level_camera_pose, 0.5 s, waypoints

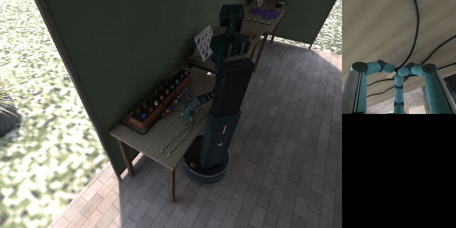R 134 1308 1135, -2 99 -10, 98 0 -20, 8, tips 0 -19 136, 6 3 134, -9 5 135. Base. Camera 2154, -1 73 68, 100 1 0
R533827534498599490598500480008t500500500i500500500m500500500 B500500500

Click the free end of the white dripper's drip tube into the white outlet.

R533823534498599490598500480000t500519489i485492486m515491486
